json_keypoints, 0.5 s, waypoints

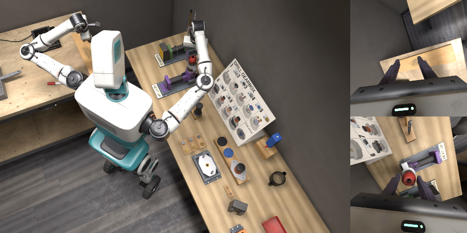R 583 -120 220, -1 0 -100, -42 91 0, 58. L 371 461 249, 36 25 -90, -63 -64 -43, 62. Base. Camera -346 -517 1506, 39 20 -90, 53 -85 4
{"right": {"points": [583.5, -119.4, 340.0, 599.2, -154.8, 220.0, 566.5, -84.2, 220.1]}, "left": {"points": [327.7, 431.1, 357.2, 345.5, 434.2, 231.6, 397.4, 487.2, 267.2]}, "base": [0.0, 0.0, 0.000]}

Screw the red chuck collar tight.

{"right": {"points": [583.3, -119.2, 340.0, 586.0, -143.7, 220.0, 579.2, -94.4, 220.1]}}
